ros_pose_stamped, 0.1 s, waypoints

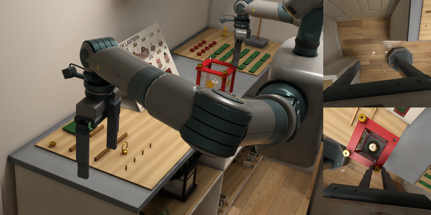R 393 -759 195, 0 0 -100, 28 -96 0, 32. L 427 475 392, 0 0 -100, 0 -100 0, 128. Base. Camera -44 1377 1068, 30 -83 -47, -92 -38 8
right_pose: {position: {x: 0.3933, y: -0.7589, z: 0.1955}, orientation: {x: -0.990, y: -0.141, z: 0.000, w: 0.002}}
right_gripper: {position: 0.0323}
left_pose: {position: {x: 0.4265, y: 0.4755, z: 0.3916}, orientation: {x: 1.000, y: 0.000, z: -0.001, w: 0.000}}
left_gripper: {position: 0.1280}
base: {forward: 0.0000, left: 0.0000, turn_left: 0.000}

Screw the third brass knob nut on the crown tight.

right_pose: {position: {x: 0.3934, y: -0.7592, z: 0.1961}, orientation: {x: -0.850, y: -0.527, z: 0.001, w: 0.003}}
left_pose: {position: {x: 0.4261, y: 0.4761, z: 0.3916}, orientation: {x: 1.000, y: 0.000, z: 0.000, w: 0.000}}
base: {forward: 0.0000, left: -0.0007, turn_left: 0.000}
